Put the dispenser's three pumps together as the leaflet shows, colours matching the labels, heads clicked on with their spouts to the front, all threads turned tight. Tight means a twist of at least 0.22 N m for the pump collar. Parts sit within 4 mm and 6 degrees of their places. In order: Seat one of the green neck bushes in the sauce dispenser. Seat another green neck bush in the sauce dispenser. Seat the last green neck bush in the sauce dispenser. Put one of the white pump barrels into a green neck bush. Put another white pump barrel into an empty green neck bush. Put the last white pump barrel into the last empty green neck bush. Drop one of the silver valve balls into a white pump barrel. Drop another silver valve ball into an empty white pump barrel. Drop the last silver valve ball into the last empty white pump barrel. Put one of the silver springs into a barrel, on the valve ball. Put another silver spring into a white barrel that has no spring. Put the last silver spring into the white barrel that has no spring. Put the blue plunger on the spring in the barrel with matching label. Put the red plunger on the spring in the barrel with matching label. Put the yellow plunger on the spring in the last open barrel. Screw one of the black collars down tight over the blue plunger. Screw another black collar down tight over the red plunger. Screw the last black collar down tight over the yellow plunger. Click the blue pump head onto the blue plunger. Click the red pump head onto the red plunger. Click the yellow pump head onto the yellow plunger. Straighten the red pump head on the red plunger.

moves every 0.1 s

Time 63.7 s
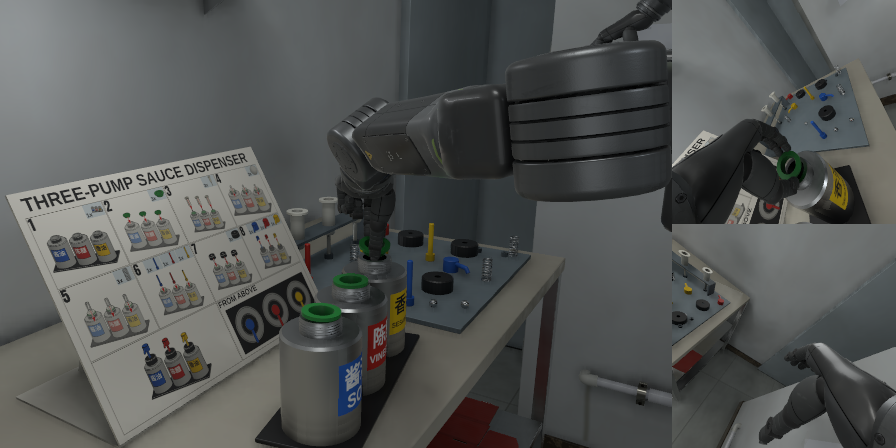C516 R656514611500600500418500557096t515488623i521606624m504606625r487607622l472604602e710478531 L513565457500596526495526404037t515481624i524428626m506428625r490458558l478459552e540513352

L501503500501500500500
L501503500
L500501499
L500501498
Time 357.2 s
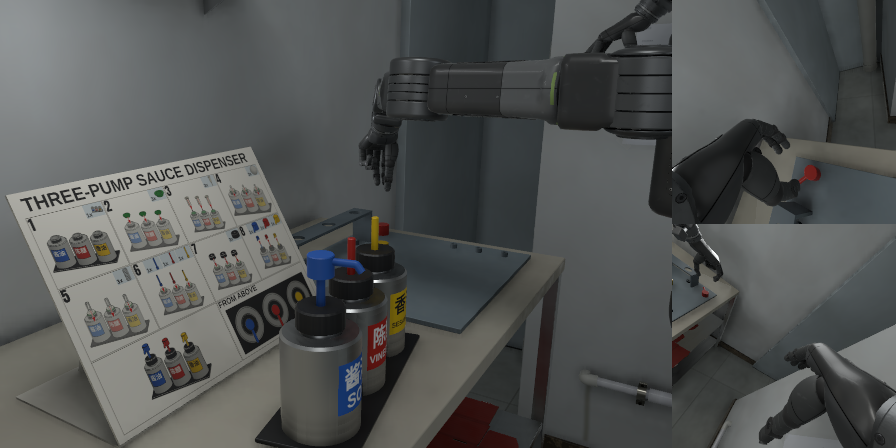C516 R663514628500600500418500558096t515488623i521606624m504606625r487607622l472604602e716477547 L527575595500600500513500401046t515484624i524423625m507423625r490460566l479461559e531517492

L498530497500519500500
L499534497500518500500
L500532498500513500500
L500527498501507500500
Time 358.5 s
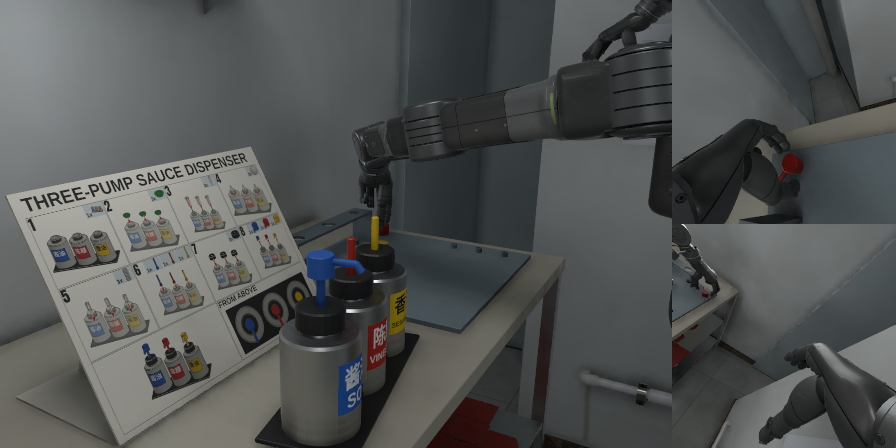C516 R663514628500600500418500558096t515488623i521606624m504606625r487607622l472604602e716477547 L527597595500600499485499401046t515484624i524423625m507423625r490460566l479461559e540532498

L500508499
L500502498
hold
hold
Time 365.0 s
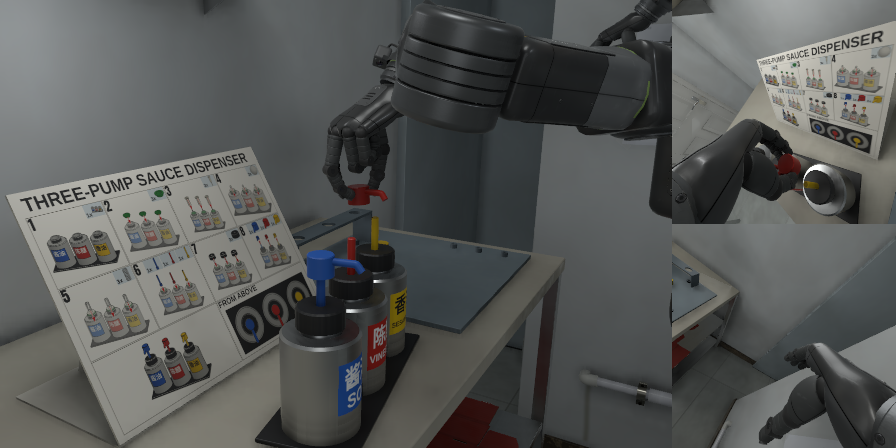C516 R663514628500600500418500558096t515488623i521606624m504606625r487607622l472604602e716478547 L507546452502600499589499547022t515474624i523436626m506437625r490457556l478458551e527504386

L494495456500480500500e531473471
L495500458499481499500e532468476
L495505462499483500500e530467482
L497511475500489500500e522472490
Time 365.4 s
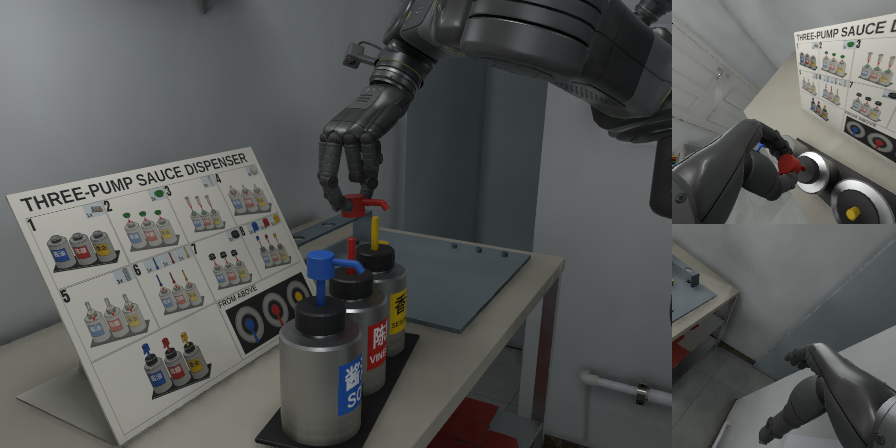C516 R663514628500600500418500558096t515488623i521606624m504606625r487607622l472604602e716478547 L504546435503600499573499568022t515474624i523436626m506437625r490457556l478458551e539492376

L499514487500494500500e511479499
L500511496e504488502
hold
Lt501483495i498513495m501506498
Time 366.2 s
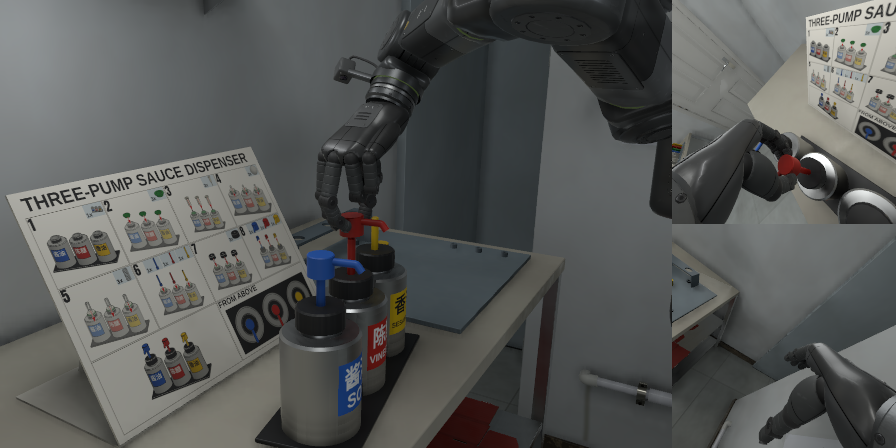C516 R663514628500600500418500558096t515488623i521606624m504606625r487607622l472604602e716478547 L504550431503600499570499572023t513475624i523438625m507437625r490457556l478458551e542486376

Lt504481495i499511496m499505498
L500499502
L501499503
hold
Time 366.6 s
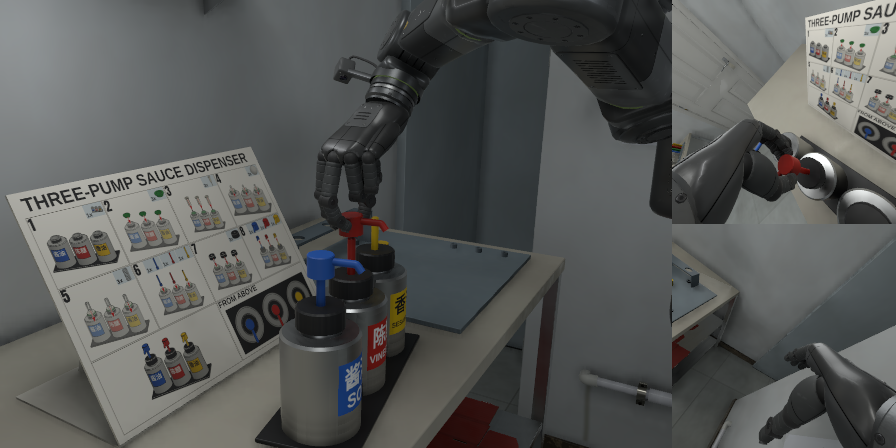C516 R663514628500600500418500558096t515488623i521606624m504606625r487607622l472604602e716478547 L504550432503600499570499572022t514475624i524438625m506437625r490457556l478458551e542487376

Lt503487497i498509497m500503499
hold
hold
hold
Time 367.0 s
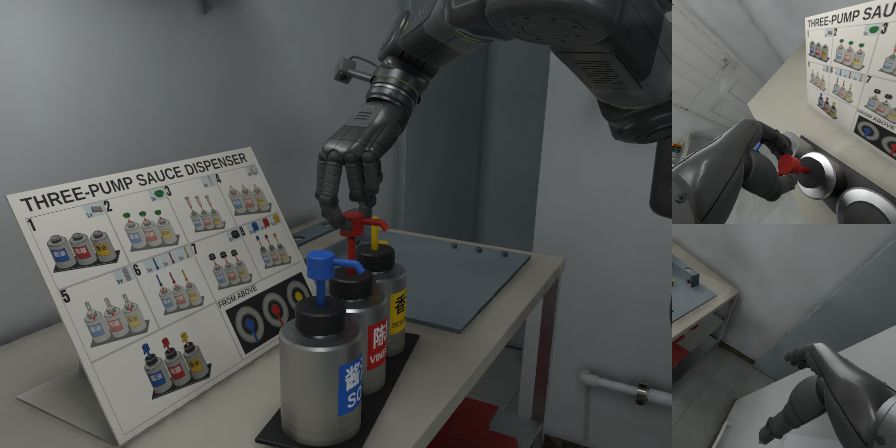C516 R663514628500600500418500558096t515488623i521606624m504606625r487607622l472604602e716478547 L504550432503600499570499572023t514475624i524437625m506437625r490457556l478458551e542487376

hold
hold
L500501501500495501500e497493505
L500503501501491501500e496488509
L501503501501491501500
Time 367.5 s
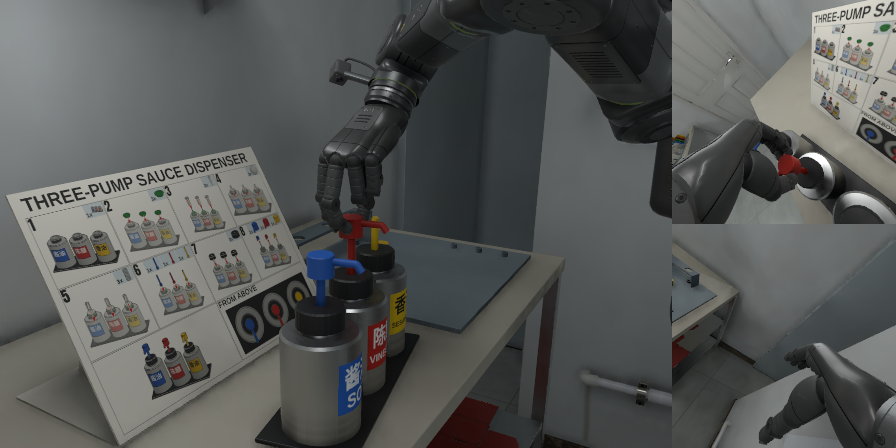C516 R663514628500600500418500558096t515488623i521606624m504606625r487607622l472604602e716478547 L504551432502600500564499577023t514475624i524437625m506437625r490457556l478458551e541484378

L501503500501494500500
L501504500500497500500
L501505500
hold
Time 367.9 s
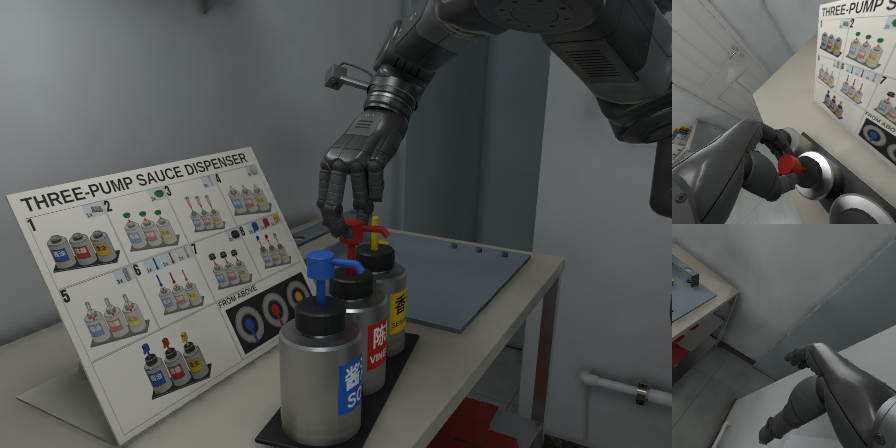C516 R663514628500600500418500558096t515488623i521606624m504606625r487607622l472604602e716478547 L504553432502600501561499580023t514475624i524437625m506437625r490457556l478458551e540484379

Lt503485496i498510497m500504498
Lt504483496i498511497m500505498
Lt504481495i498512496m500506498
L500501500
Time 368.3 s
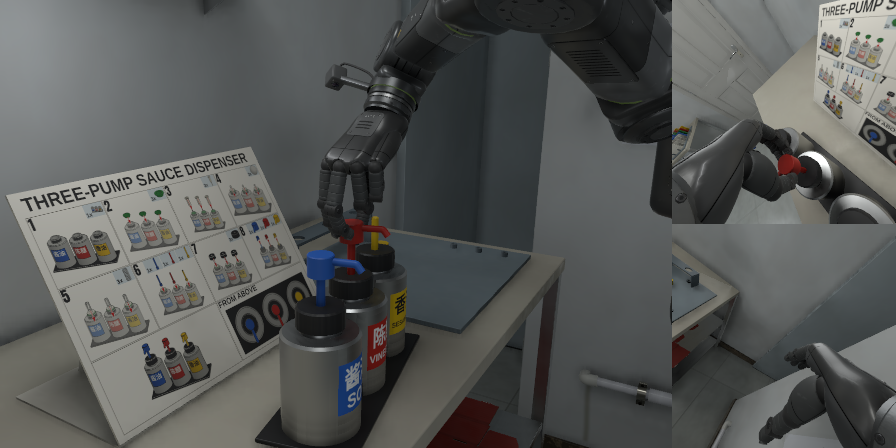C516 R663514628500600500418500558096t515488623i521606624m504606625r487607622l472604602e716478547 L504553432501600501561499579022t515475624i524437625m506437625r490457556l478458551e540484379

Lm500505498
hold
L501502500500500501500t504470490i497518494m500511496l500500501
L501504500501500502500t507456479i496525489m499518491
L501506500t507453476i496527488m499520491
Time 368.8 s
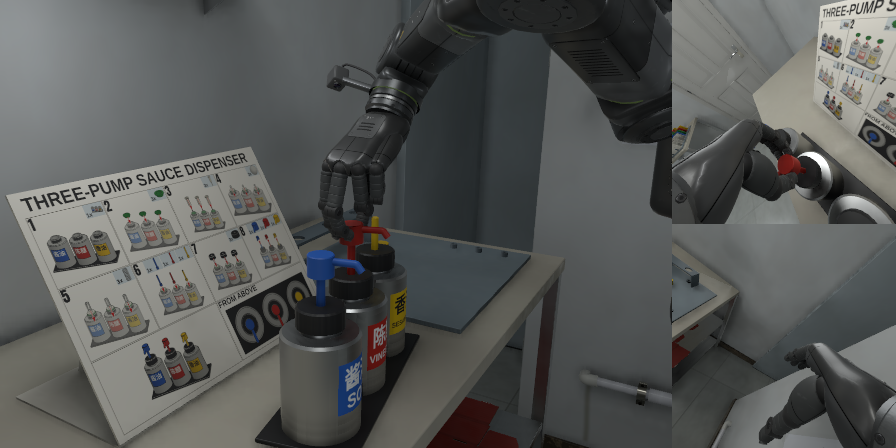C516 R663514628500600500418500558096t515488623i521606624m504606625r487607622l472604602e716478547 L504553432500600501561499580021t515474624i522437625m506438624r490457556l478458552e540484379

L501507500501500501500t507452475i496528487m499520490
L501507500l501500499
L500507500
L500508500
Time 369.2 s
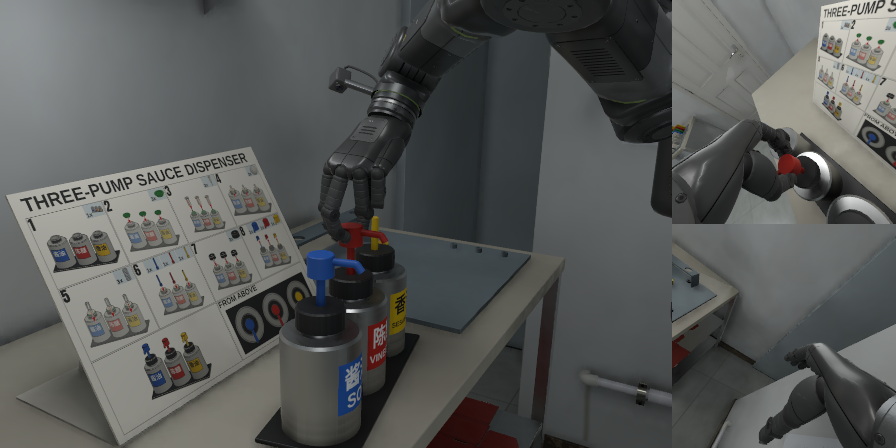C516 R663514628500600500418500558096t515488623i521606624m504606625r487607622l472604602e716478547 L504554432498600502560499580021t513474624i525439625m511437624r490457556l478458551e540484379

L500509501
L500509501t511452474i494525488
L500508500
L501509500t515452475m494521490
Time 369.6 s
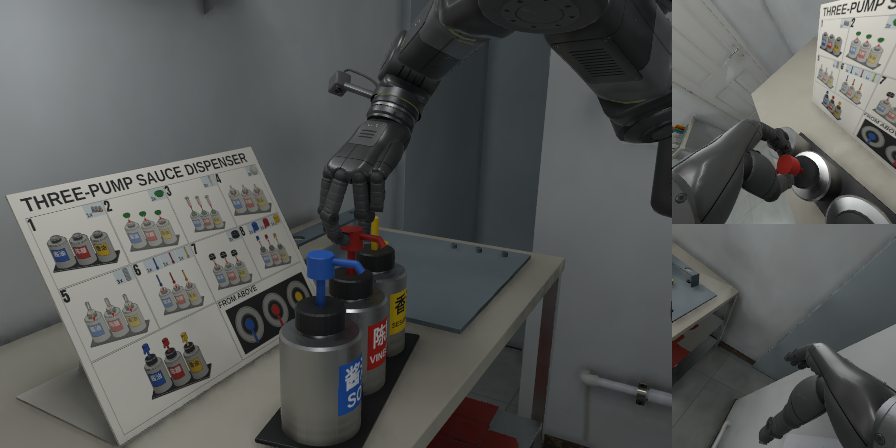C516 R663514628500600500418500558096t515488623i521606624m504606625r487607622l472604602e716478547 L504555432498600502560499580020t510473624i526440625m512437624r490457556l479458551e540484379

L501510500t511453475i494523489
hold
L500511500
L500512500
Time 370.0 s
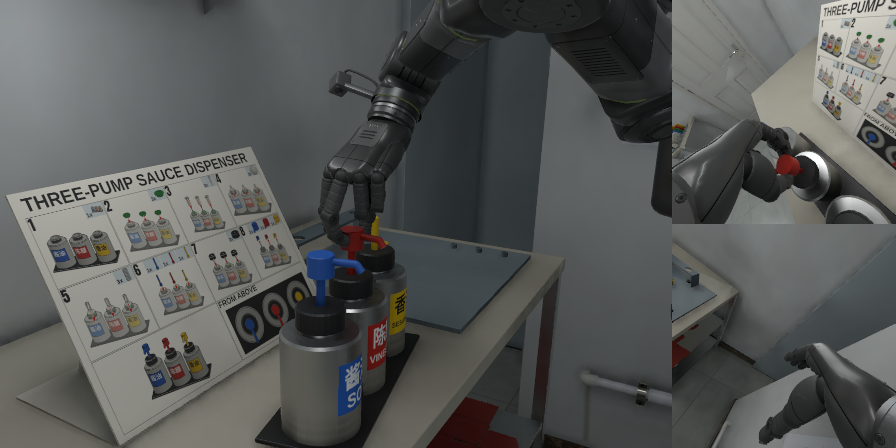C516 R663514628500600500418500558096t515488623i521606624m504606625r487607622l472604602e716478547 L504555432498600502560500580020t508473623i525440625m512437624r490457556l479458551e540484379

hold
L501512500
hold
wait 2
L501510500t512459482i495519492m494519492r499500499
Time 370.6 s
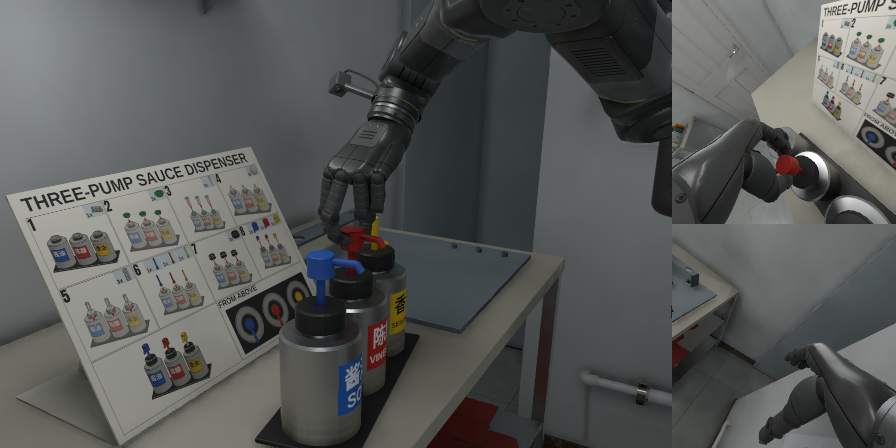C516 R663514628500600500418500558096t515488623i521606624m504606625r487607622l472604602e716478547 L504555432498600502560500580019t508473623i525441625m511436624r490457556l479458551e540484379

L501508500t511466487i496516494m494515494
L501506500t510471490i497514495m496513495
L501504499t510474492i498512496m499512496
L501502499t510476493i497511496m499511496
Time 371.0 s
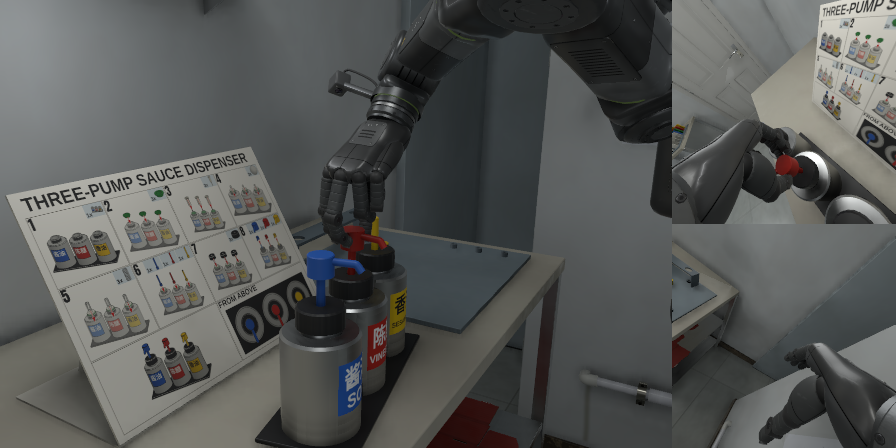C516 R663514628500600500418500558096t515488623i521606624m504606625r487607622l472604602e716478547 L504555432498600502561499580020t508473623i525440625m507436625r490457556l478458551e540484379

L501501500t509478494i497510497m499510497
L501501500t507479495i498510497m499509497
hold
Lt504480495m500508497
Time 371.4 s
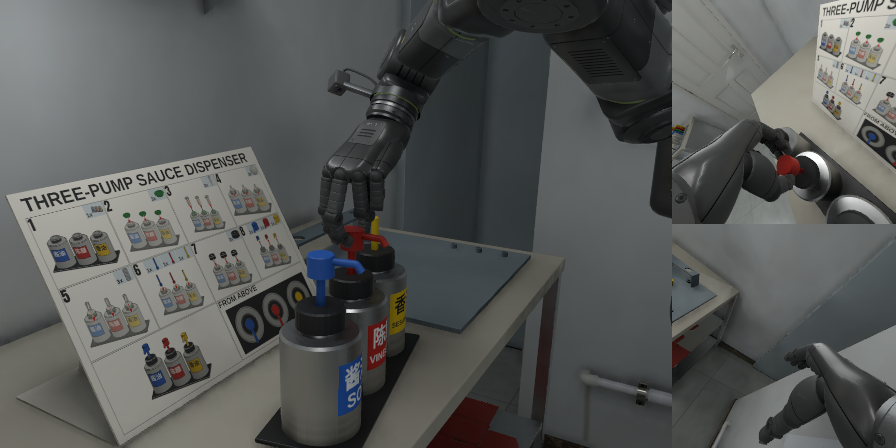C516 R663514628500600500418500558096t515488623i521606624m504606625r487607622l472604602e716478547 L504555432499600502561499580022t511474624i524439626m506436625r490457556l478458551e540484379

Lt503480495i498510497
hold
L501501500500497499500t503481495m499507497
L501501500500492499500i498509497
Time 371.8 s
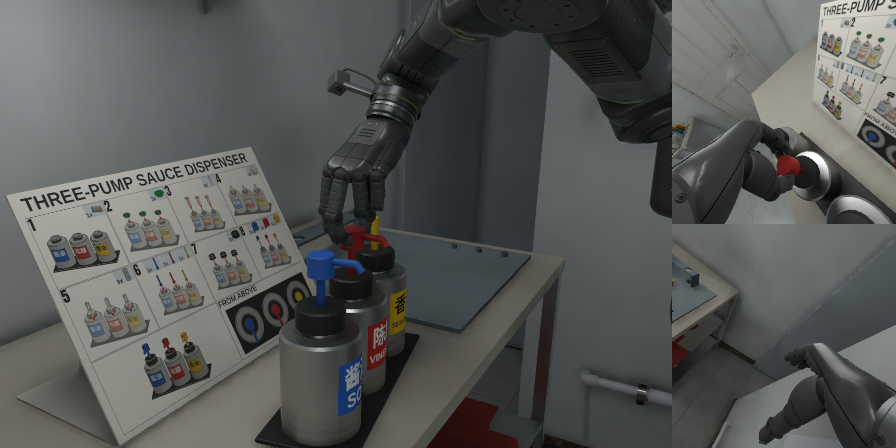C516 R663514628500600500418500558096t515488623i521606624m504606625r487607622l472604602e716478547 L504555432499600502559499580022t510474624i524439626m507436625r490457556l478458551e540484379

L501501500500487500500t503481495
L501500501500483500500e490496512
L501500501500483500500e491489515
L501500501500485500500e494486515
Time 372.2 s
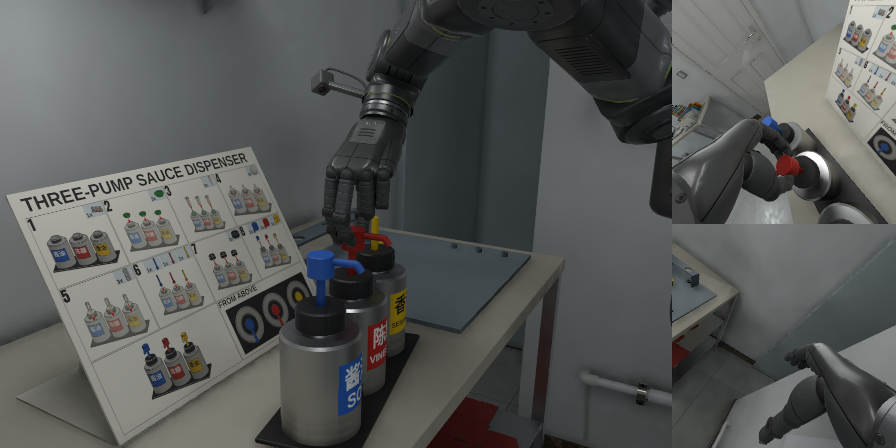C516 R663514628500600500418500558096t515488623i521606624m504606625r487607622l472604602e716478547 L504555432498600502542499591022t509474624i524439625m506436625r490457556l478458551e536482384

L501500501500489500500
hold
Lt503482495
hold
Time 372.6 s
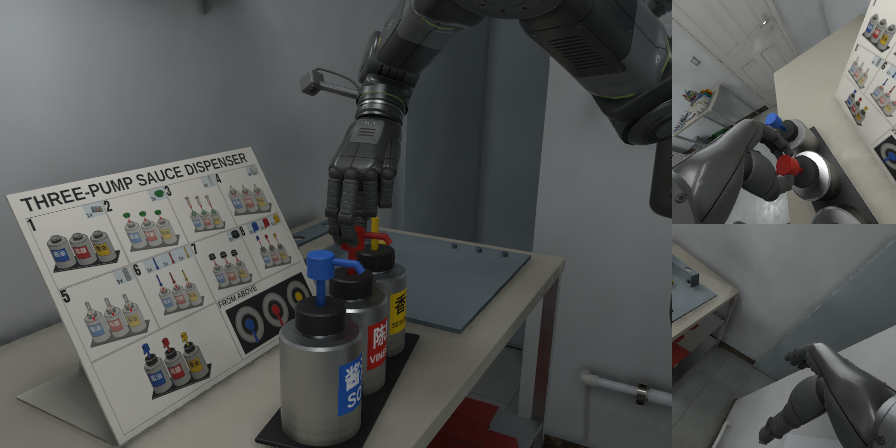C516 R663514628500600500418500558096t515488623i521606624m504606625r487607622l472604602e716478547 L504555432498600502532499595022t509474624i524439625m506436625r490457556l478458551e535480386

hold
L501500500500494500500e499492507
L501500500500488500500e497487512
L501500501500484500500e496486515
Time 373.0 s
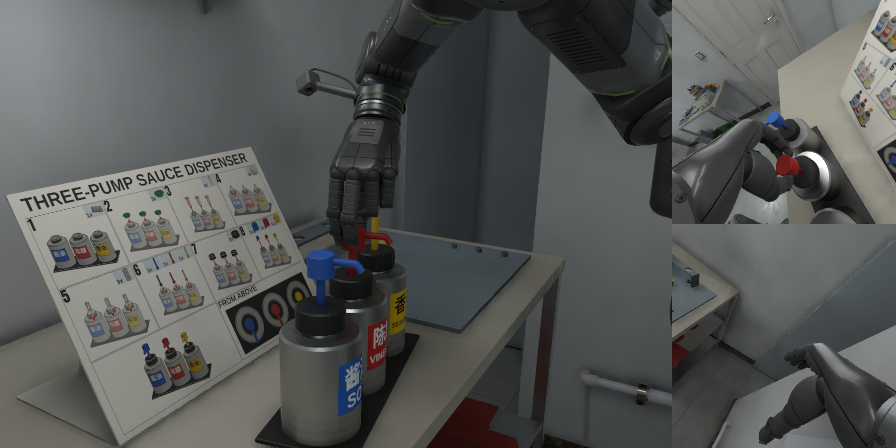C516 R663514628500600500418500558096t515488623i521606624m504606625r487607622l472604602e716478547 L504555432498600502525499597022t508474624i524439625m506436625r490457556l478458551e535478388

L501500501500483500500e496488515
L500500501500484500500e497487515
L500499500500487500500t503482496e499487513
L501499500500492500500
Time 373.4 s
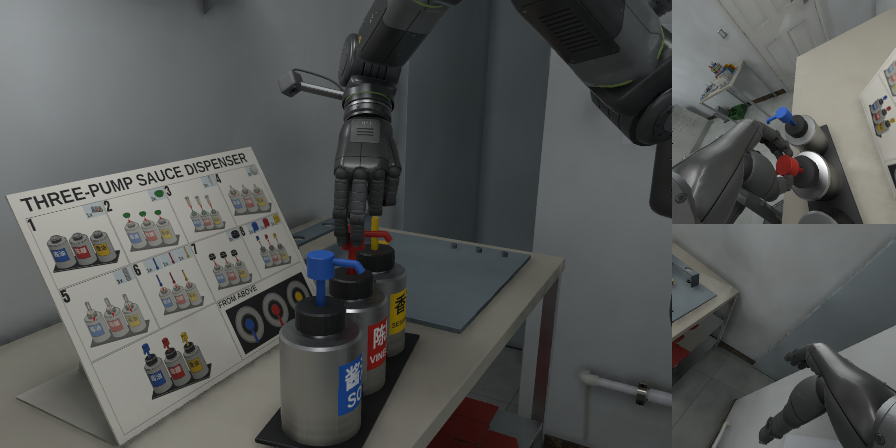C516 R663514628500600500418500558096t515488623i521606624m504606625r487607622l472604602e716478547 L504555432497600501504500600021t508474624i524439625m506436625r490457556l478458551e534473394

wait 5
L501500500
hold
hold
Lt501491498i500504499m500504499
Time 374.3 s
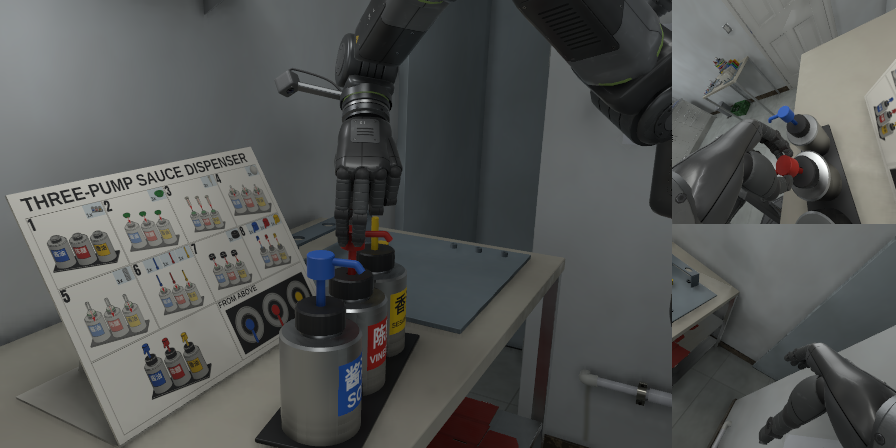C516 R663514628500600500418500558096t515488623i521606624m504606625r487607622l472604602e716478547 L504555432497600501501499600021t507474624i524439625m506436625r490457556l478458551e534472395

Lt500499500i500501500m500501500
Lt500501500i500499500m500499500
Lt500501500i499498500m500498500
Lt500502500i500497500m500498500
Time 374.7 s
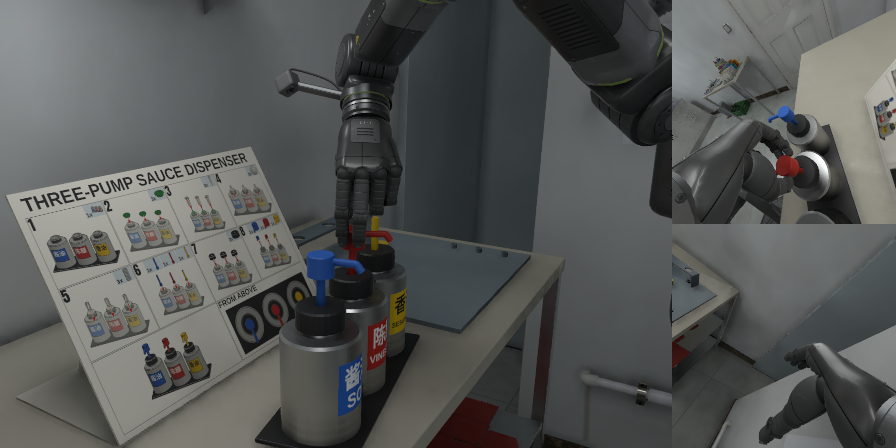C516 R663514628500600500418500558096t515488623i521606624m504606625r487607622l472604602e716478547 L504555432497600501501499600026t507476624i524437626m506434625r490457556l478458551e534472395

Lt500502500i500497500m500497500
Lt503507500i500489500m500492500r500501504l500501503
L501499500t506508500i500487500m500490500r500501503
Lt506506500r500502507l501502506
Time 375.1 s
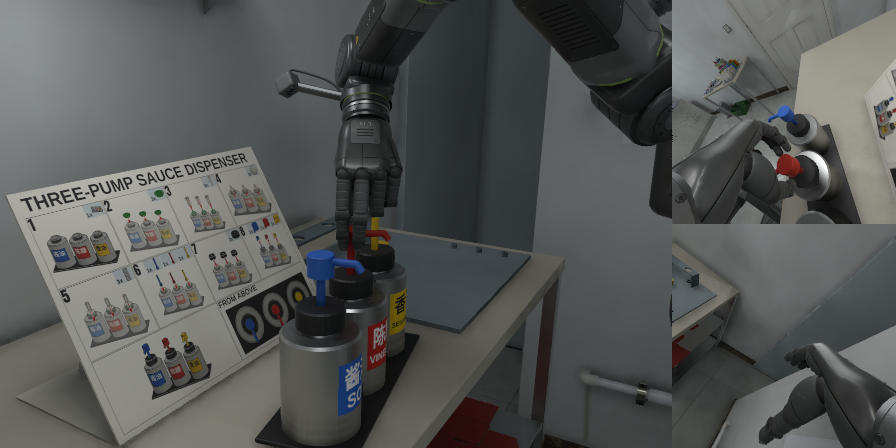C516 R663514628500600500418500558096t515488623i521606624m504606625r487607622l472604602e716478547 L504555432497600501501499600043t511483624i524425626m506425625r490458559l478459553e534472395

Lt505502500r500501504l501501504
Ll500500503
Lr500500502l500500502
Ll501501502
Lr500500502l501501502
Lr500500502
hold
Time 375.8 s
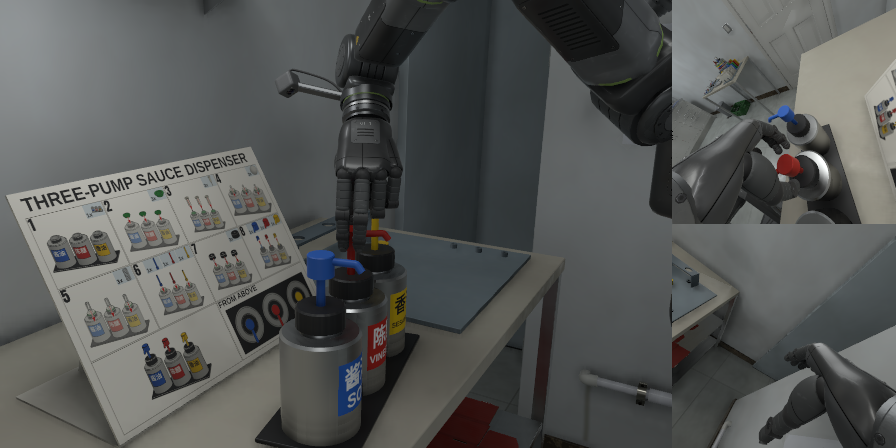C516 R663514628500600500418500558096t515488623i521606624m504606625r487607622l472604602e716478547 L504555432497600501501499600046t514484624i524423626m506423625r490459565l479461559e534472395

hold
L501499501500506499500
L501499501500512499500
L501499501500517499500
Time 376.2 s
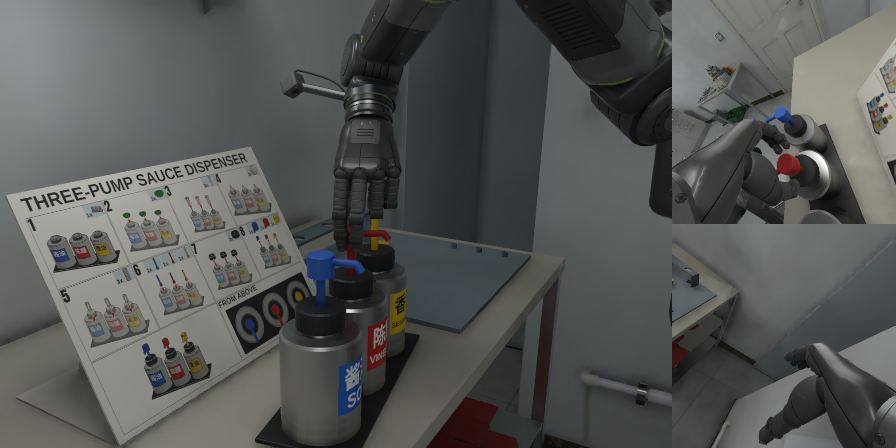C516 R663514628500600500418500558096t515488623i521606624m504606625r487607622l472604602e716478547 L504555432498600501509499600046t514484624i524423626m506423625r490459565l479461559e534472394

L501498501499519499500
L501498501499520499500
L501498501499519500500
L501499502500517500500
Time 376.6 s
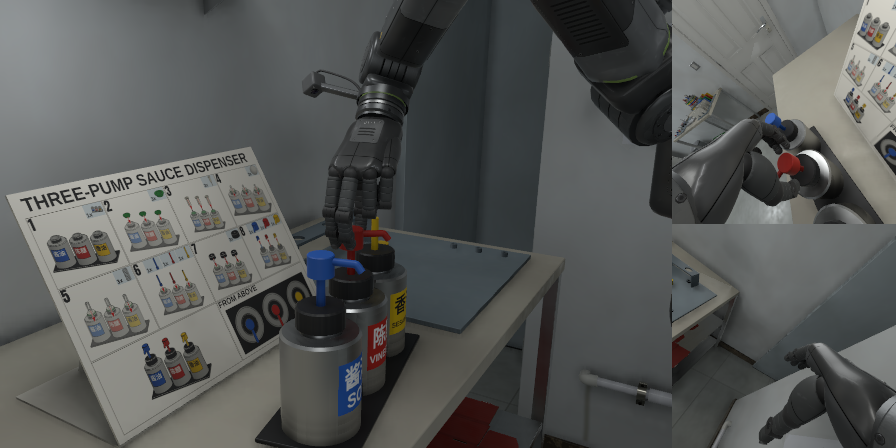C516 R663514628500600500418500558096t515488623i521606624m504606625r487607622l472604602e716478547 L505555433500600500538500593046t514484624i524423626m506423625r490459565l479461559e537470392

L501499501500514499500
L501499501500508499500
hold
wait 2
Lt501495500i500506500m500505500
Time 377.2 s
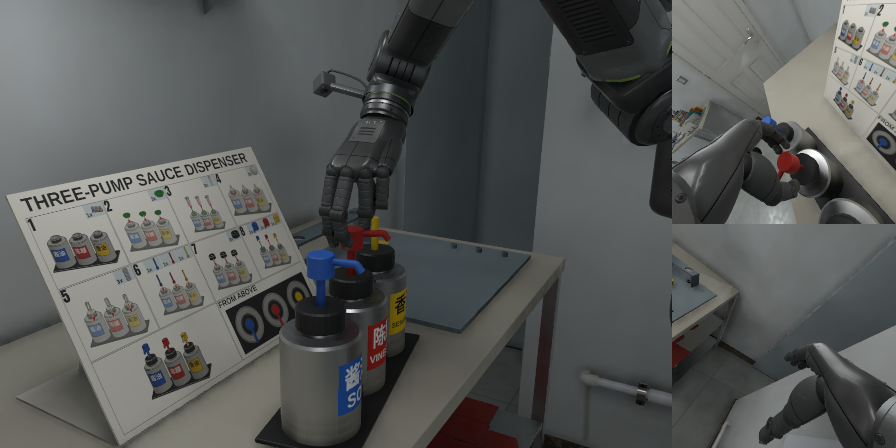C516 R663514628500600500418500558096t515488623i521606624m504606625r487607622l472604602e716478547 L505555433501600500547500588046t514484624i524423626m506423625r490459565l479461559e539469391

hold
Li500506500m500505500
Lt500496500i500506500m500505500
Li500506500m500505500
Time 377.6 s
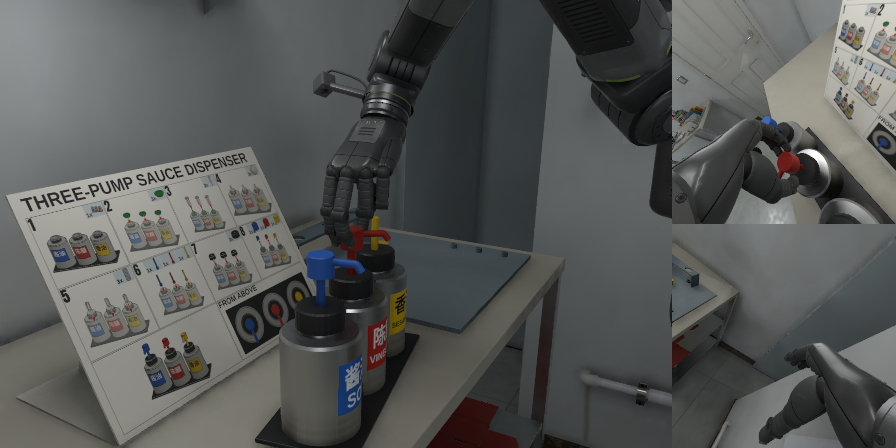C516 R663514628500600500418500558096t515488623i521606624m504606625r487607622l472604602e716478547 L505555433501600500547500588034t515479624i524430626m506429625r490459565l479461559e539469391

Lt500497500i500506500m500505500
Lt500496500i500506500m500505500
Lt500496500i500502500m500505500
Lt500496500m500505500
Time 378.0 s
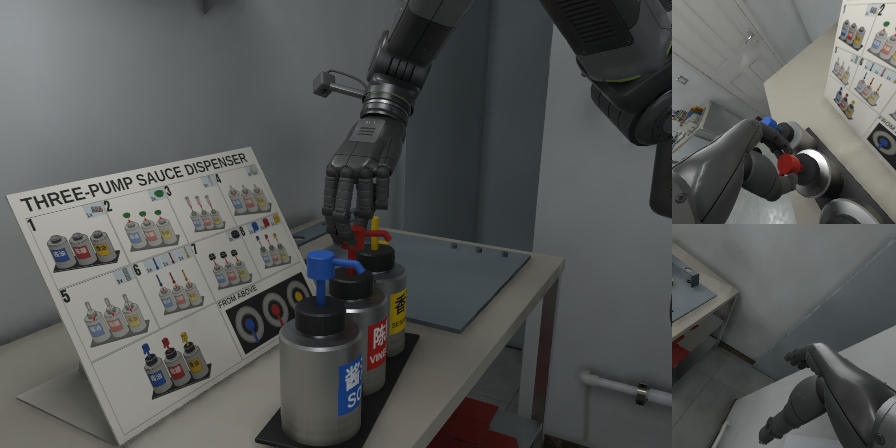C516 R663514628500600500418500558096t515488623i521606624m504606625r487607622l472604602e716478547 L505555433501600500547500588025t515475624i524435626m506434626r490459565l479461559e539469391

Lt500498500i499504499m500501500
Lt500492498i499508498m500503498r500500499l500499499
Lt501488497i499509497m500505497r500500497l501500497
hold
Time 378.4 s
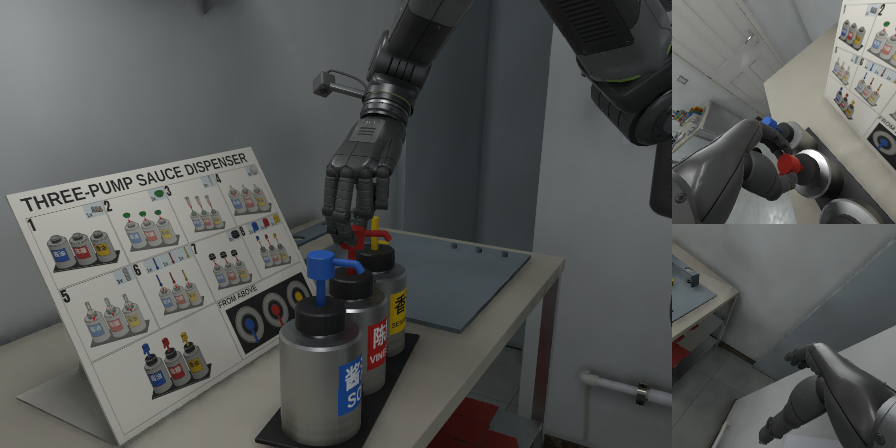C516 R663514628500600500418500558096t515488623i521606624m504606625r487607622l472604602e716478547 L505555433501600500547500589023t515474624i524436626m506435625r490459564l479461558e539469391

Lt501488497i498509498m500507498r500500497l501499497
Lr500500497l501500497
Lt501487497l500500498
Li499510497r500499497l500500498
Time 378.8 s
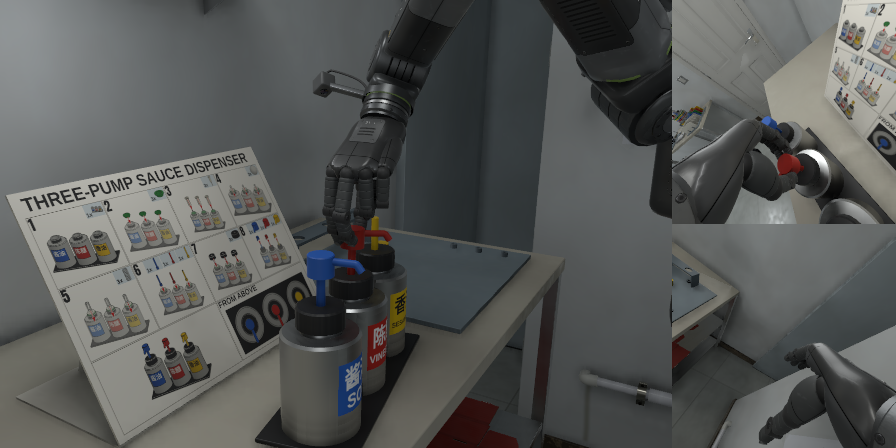C516 R663514628500600500418500558096t515488623i521606624m504606625r487607622l472604602e716478547 L505555433501600500547500588023t515474624i524436626m506436625r490459561l479461555e539469391

L501499500500501500500t501484496i499511497m500508497l500500498
L501499500500506500500t501483495r500499497l500499498
L501499500501511501500l500499498
L501499500501515501500r500499498
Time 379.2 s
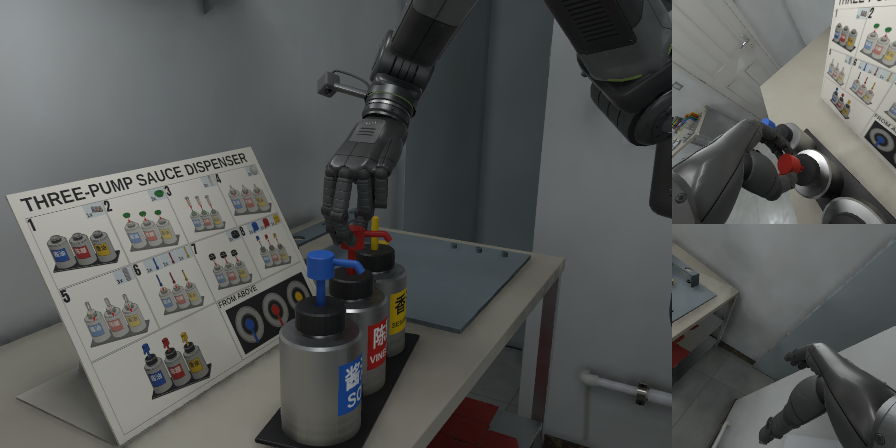C516 R663514628500600500418500558096t515488623i521606624m504606625r487607622l472604602e716478547 L505555433500600500551500586022t515474624i525437626m507436625r490459558l479460553e540468390

L501499500502517500500
L501500500501515500500t502483496r500499499l500499499
L501500500501512500500
L501500500501507500500
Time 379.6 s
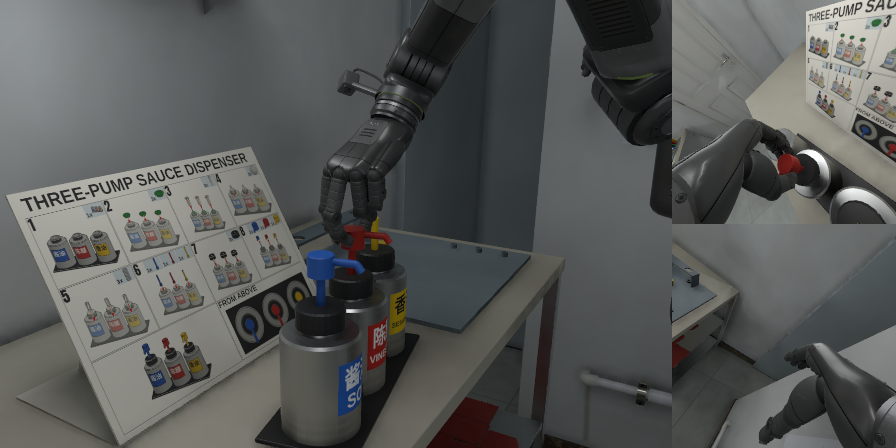C516 R663514628500600500418500558096t515488623i521606624m504606625r487607622l472604602e716478547 L505555433500600502568499573022t515474624i525437626m507436625r490458556l478459551e545467386

hold
hold
L501500501500500500500
hold
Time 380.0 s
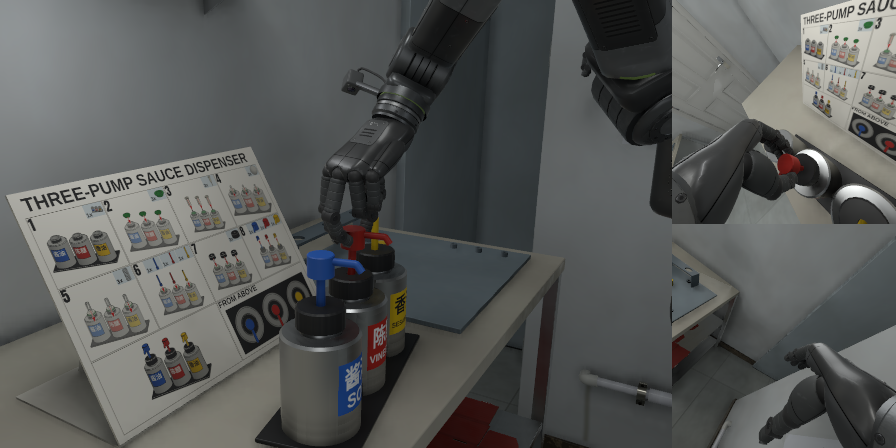C516 R663514628500600500418500558096t515488623i521606624m504606625r487607622l472604602e716478547 L505555433500600503571498570022t515474624i525437626m507436625r490457556l478459551e546467385

Lt501491498i499506498m500504498
L500500500t500500499i500501500m500501500
Lt500501500i500499500m500499500
Lt500501500i500498500m500498500
Lt500501500i500497500m500497500
Lt500502500i500497500m500497500
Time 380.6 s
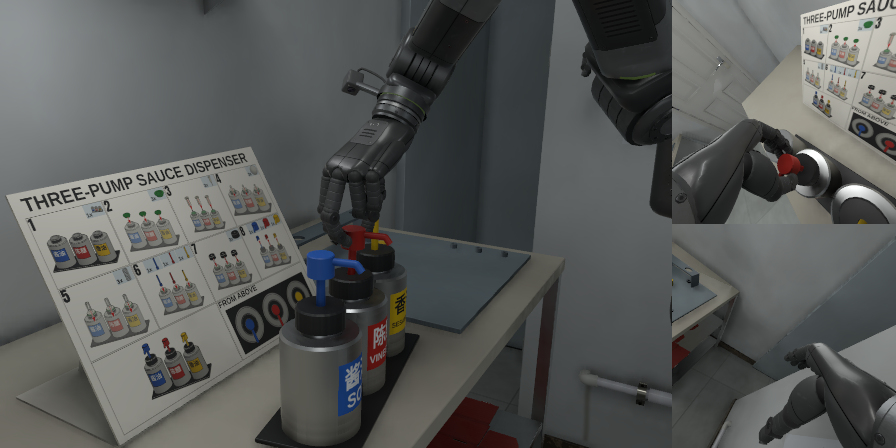C516 R663514628500600500418500558096t515488623i521606624m504606625r487607622l472604602e716478547 L505555433500600503571498570027t515476624i525435626m507434625r490457556l478459551e546467385

Lt500507500i499489499m500492500r500500503l500501503
Lt500509500i499488499m500490500r500501504
Lt500506500i499491499r500503504l501502506
Lr500502505
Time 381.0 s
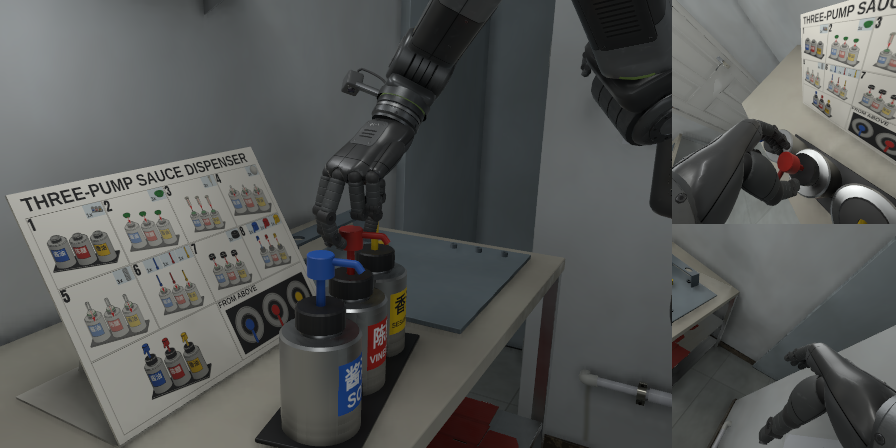C516 R663514628500600500418500558096t515488623i521606624m504606625r487607622l472604602e716478547 L505555433500600503571498570045t515484624i524423625m507424625r490459560l478460554e546467385

Lr500501505l500500503
Ll500500502
Ll500500502
Lr500500502
hold
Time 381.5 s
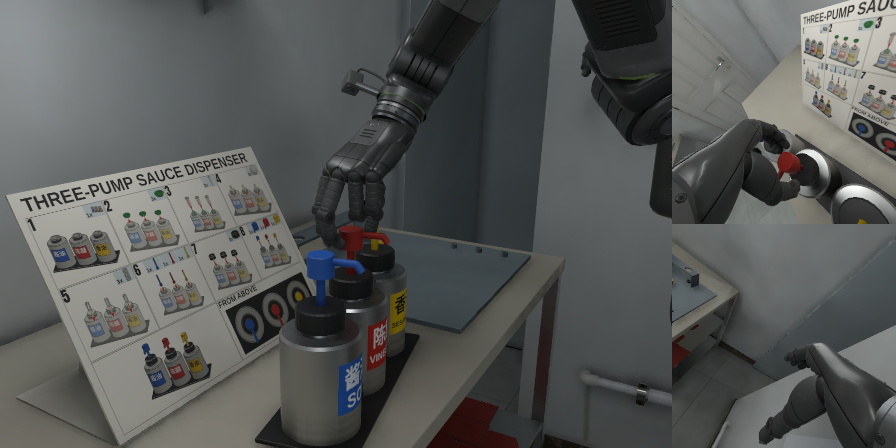C516 R663514628500600500418500558096t515488623i521606624m504606625r487607622l472604602e716478547 L505555433500600503571498570047t515484624i524422625m507423625r490460565l478461559e546467385

hold
L501487501
L501477502500501500500e509501491
L502477509499504500500e502509490
